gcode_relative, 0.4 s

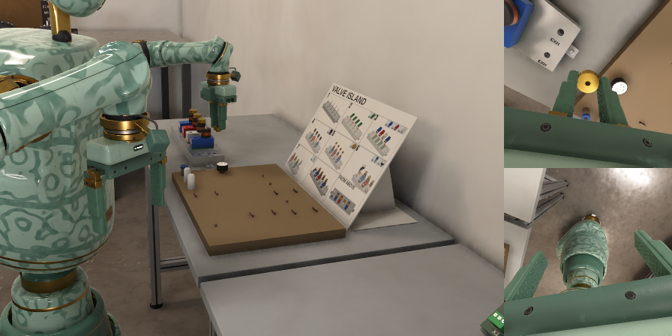R 311 -340 182, 0 0 -100, -50 -86 0, 110. L 355 419 117, 1 -2 -100, 71 -70 2, 25. Base. Camera 531 -1057 520, -5 94 -34, 100 6 3

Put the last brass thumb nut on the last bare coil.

T2 G91 G1 X-39.3 Y85.6 Z3.1 A-0.1 B0.1 C41.4 S1.2
